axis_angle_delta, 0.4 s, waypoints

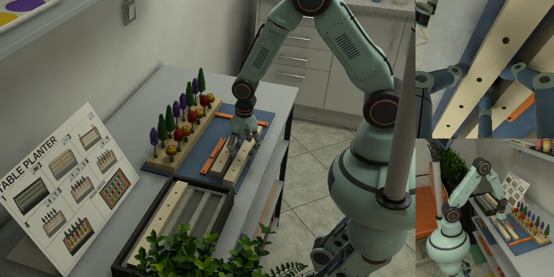R 396 15 38, 0 0 -100, 100 -2 0, 42, tips 0 -31 147, 23 15 146, -24 15 146. Base. Camera 80 1215 981, 28 -76 -59, -94 -34 0

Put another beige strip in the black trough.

position: 0.4 2.3 4.5; gripper: 2.6; thumb: 0.0 0.8 -0.2; index: -0.5 -0.4 -0.2; middle: 0.5 -0.4 -0.2
base: 0.0 0.0 0.0
